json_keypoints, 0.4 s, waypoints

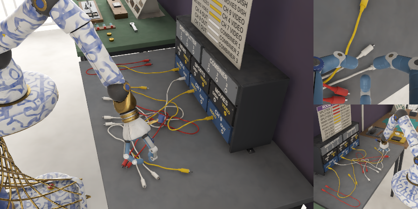R 491 -393 870, 22 -50 -84, -61 -74 28, 28, tips 0 -22 133, 19 11 132, -20 11 133. Base. Camera 317 -1067 1628, 23 76 -60, 96 -29 -1
{"arm": {"points": [464.5, -333.4, 970.9, 505.2, -375.5, 863.4, 476.0, -411.2, 877.2], "thumb": [0.0, -22.2, 132.5], "index": [18.6, 10.8, 132.4], "middle": [-19.8, 10.8, 132.5]}, "base": [0.0, 0.0, 0.000]}

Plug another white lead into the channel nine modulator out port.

{"arm": {"points": [466.3, -337.6, 967.5, 506.6, -379.4, 859.8, 477.5, -414.7, 873.2], "thumb": [0.0, -21.9, 132.4], "index": [17.9, 10.3, 131.8], "middle": [-19.8, 10.9, 132.7]}, "base": [0.0, -0.1, 0.000]}
